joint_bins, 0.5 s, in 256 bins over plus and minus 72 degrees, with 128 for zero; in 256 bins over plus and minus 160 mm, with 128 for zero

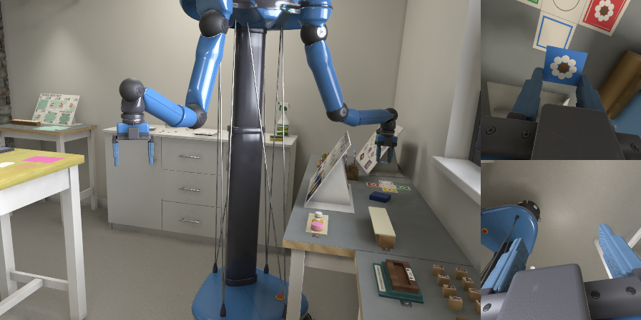R joints 48 13 102 0 -115 -48, 359 -531 1038, 0 0 -100, 0 -100 0, 94. L joints 96 20 73 0 -94 -119, 29 688 931, 0 -1 -100, -39 -92 1, 45. Torso joints 841. Base. Camera 1557 -556 1318, -93 30 -22, 29 95 4

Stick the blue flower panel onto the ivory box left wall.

128 128 128 128 128 128 255 125 136 100 128 149 118 113 128 128 128 128
